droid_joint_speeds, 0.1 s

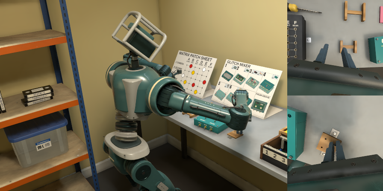R joints 65 55 -74 98 -104 86 1, 467 -283 24, 1 2 -100, 65 -76 -1, 8. L joints 93 54 -100 132 -120 74 73, 425 162 114, 45 -9 -89, -18 -98 0, 40. Torso joints 372. Base. Camera -654 -1226 828, 47 80 -37, 84 -53 -9

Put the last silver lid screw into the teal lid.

[0.11, 0.00, 0.03, 0.05, 0.08, 0.12, -0.31, 1.00, 0.00, 0.00, 0.00, 0.00, 0.00, 0.00, 0.00, 0.64, 0.000, 0.000, 0.000, 0.00]
